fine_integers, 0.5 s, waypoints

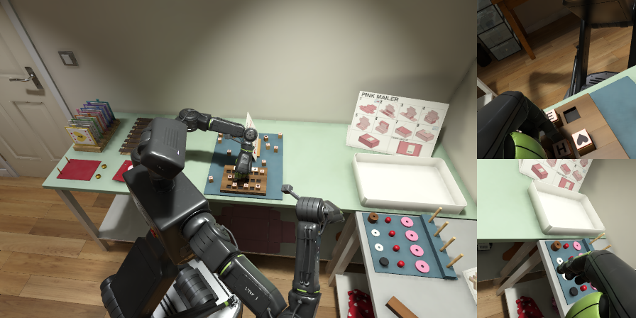R 360 -375 291, 0 0 -100, 100 0 0, 96, tips 15 -12 123, 21 106 124, 4 106 125, -13 107 122, -28 104 102. L 398 120 52, -16 20 -97, 69 72 3, 7, tips 15 -31 124, 15 -61 125, 6 -45 63, -10 -43 56, -22 -42 50. Base. Camera -138 -607 1107, 42 55 -72, 78 -62 -2
35994,-37493,29081,-22198,-22190,-2,9600,1493,-1202,12307,2112,10564,12424,394,10632,12533,-1255,10667,12163,-2816,10435,10223,39813,12050,5223,-10787,-27014,-1789,682,1463,-3120,12439,1543,-6083,12535,642,-4520,6317,-999,-4333,5560,-2189,-4201,5043,0,0,0

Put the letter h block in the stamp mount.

35969,-37480,29080,-22199,-22188,1,9600,1492,-1201,12307,2112,10562,12425,393,10631,12533,-1256,10666,12164,-2816,10434,10224,39813,12050,5223,-10783,-27017,-1793,1025,1467,-2781,12441,1538,-6426,12547,637,-4520,6305,-1011,-4358,5549,-2109,-4117,5110,31,25,-1
